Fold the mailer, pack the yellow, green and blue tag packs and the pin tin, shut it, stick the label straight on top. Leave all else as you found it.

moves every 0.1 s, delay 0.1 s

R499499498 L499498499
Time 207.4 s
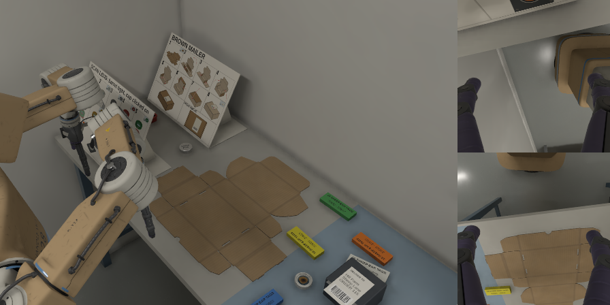C541 R441741465500600500450500587126t500426646i500574647e450664413 L378768550500600500550500413126t500575646i500426647e405675510

hold
hold
L500499498
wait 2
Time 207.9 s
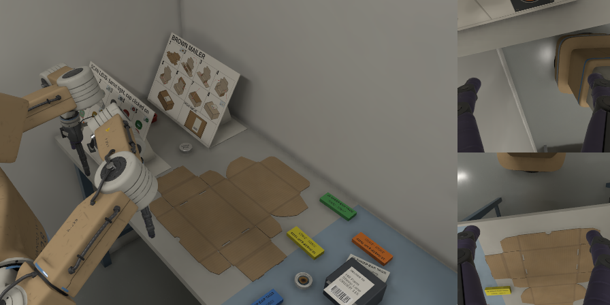C541 R441741465500600500450500587126t500426646i500574647e450664413 L378768550500600500550500413126t500575646i500426647e405675510

hold
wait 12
Le497493502
Le492481505
Le488472506
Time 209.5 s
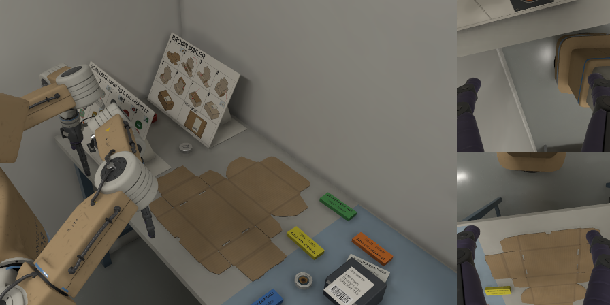C541 R441741465500600500450500587126t500426646i500574647e450664413 L378768550500600500550500413126t500575646i500426647e404674510

Le485472508
R500499497 L500497498e485475507
R504502493501497500500 L501493497e490482502
R509505487501494500500e513496488 L502488495e497489494
